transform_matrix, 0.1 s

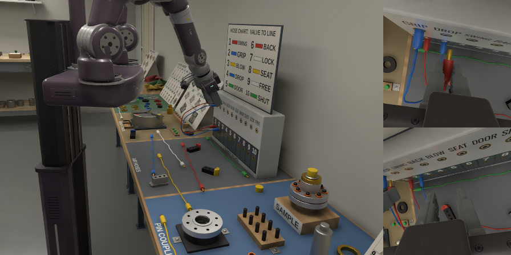R 439 141 256, 44 38 -81, 29 -92 -27, 29. L 424 288 220, 40 13 -91, 30 -95 -1, 14. Base. Camera 297 -1110 550, 3 95 -31, 100 -2 4
right matrix: 0.849 0.289 0.442 0.439 0.113 -0.917 0.382 0.141 0.516 -0.275 -0.812 0.256; gripper: 0.029
left matrix: 0.867 0.300 0.397 0.424 0.269 -0.954 0.132 0.288 0.419 -0.007 -0.908 0.220; gripper: 0.014
base: 0.000 0.000 0.000

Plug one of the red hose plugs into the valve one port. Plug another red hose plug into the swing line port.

right matrix: 0.832 0.296 0.470 0.442 0.183 -0.945 0.271 0.100 0.524 -0.139 -0.840 0.272
left matrix: 0.866 0.293 0.405 0.436 0.264 -0.956 0.126 0.264 0.424 -0.002 -0.905 0.209; gripper: 0.000
